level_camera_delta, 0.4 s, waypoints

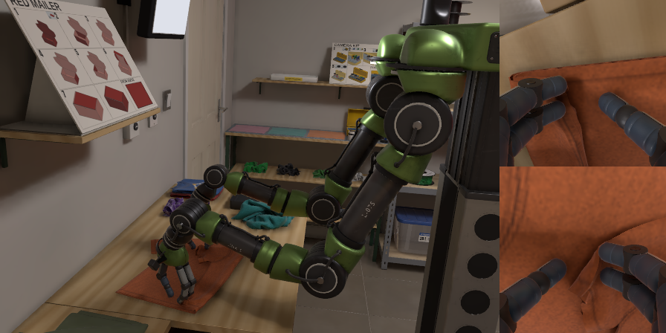R -135 647 1374, 10 99 -3, 99 -10 9, 27, tips 0 -22 146, 12 21 146, -12 22 147. L -164 648 1069, 10 99 -4, -82 10 57, 26, tips 0 22 146, 12 -21 147, -12 -21 146. Base. Camera 678, 1 27 96, 100 -4 0

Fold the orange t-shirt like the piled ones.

R451494521504505511499t500500500i500500500m500500500 L462493512504499511499t500500500i500500500m500500500 B500500500
